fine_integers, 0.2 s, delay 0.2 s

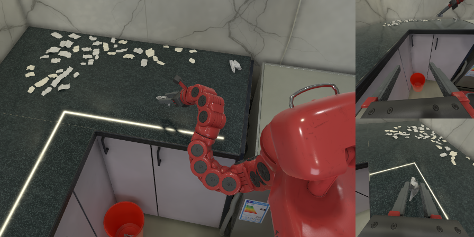R 548 -539 950, 70 -34 -62, -45 -89 -1, 29. L 671 89 883, 19 -91 -37, -97 -22 4, 80. Camera 304 393 2036, 12 -61 -79, -98 -20 0
54812,-53860,95037,25997,-6247,12577,2885,67138,8934,88347,16869,-13092,10983,8000

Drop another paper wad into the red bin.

60345,-42323,94667,26647,-5068,12932,2763,67138,8927,88352,16866,-13098,10998,8000
